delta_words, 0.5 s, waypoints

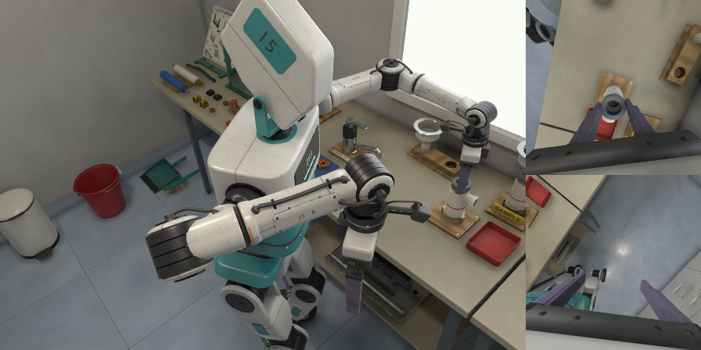R 110 702 464, 0 100 0, -36 0 -93, 128. L 519 961 953, 0 100 0, 43 0 90, 55. Base. Camera 1133, -8 67 74, 99 11 0

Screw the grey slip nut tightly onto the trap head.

R right 0 L right 1 up 1 near 1 cw 67 close 3 B500500500
